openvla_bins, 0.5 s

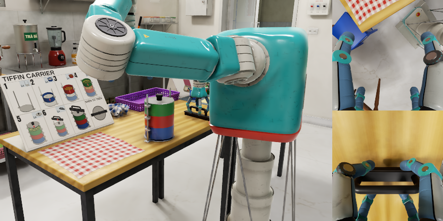R 159 4 1506, 0 96 29, 3 29 -96, 59, tips 0 -36 123, 35 0 123, 0 36 123, -35 0 123. L -111 -103 845, 0 95 30, 40 -27 87, 126, tips 0 73 123, 73 0 123, 0 -73 123, -73 0 123. Base. Camera 469, 0 -96 -29

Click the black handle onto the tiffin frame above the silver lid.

128 136 131 128 128 128 109 128 131 128 125 128 128 128 125 128 131 128 128 128 128 128 128 128 128 255 128 128 128 128 128 128 128 128 128 128 128 128 128 128 128
